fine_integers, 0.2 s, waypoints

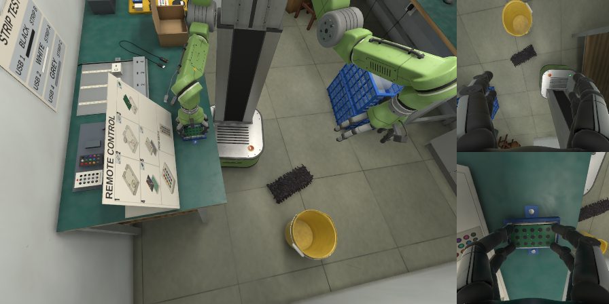R 322 -223 813, 0 0 -100, -16 99 0, 61, tips 18 -38 147, 18 39 147, -18 39 147, -18 -40 147. L 432 343 1016, 0 0 -100, 0 -100 0, 126, tips 18 74 147, 18 -74 147, -18 -74 147, -18 74 147. Base. Camera 755 -135 1584, -40 7 -92, 0 100 8
32236,-22268,81261,-2589,31272,27,6062,1844,-3802,14657,1842,3860,14675,-1842,3867,14685,-1842,-3955,14665,43181,34340,101563,-31415,8,25,12610,1844,7401,14657,1842,-7408,14653,-1842,-7408,14653,-1842,7408,14653,0,0,0

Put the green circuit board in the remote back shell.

32237,-22256,81276,-2595,31267,26,6328,1844,-4304,14657,1842,4259,14675,-1842,4266,14684,-1842,-4257,14664,43176,34350,101562,-31412,8,7,12610,1844,7401,14657,1842,-7409,14653,-1842,-7409,14653,-1842,7408,14653,-4,3,3
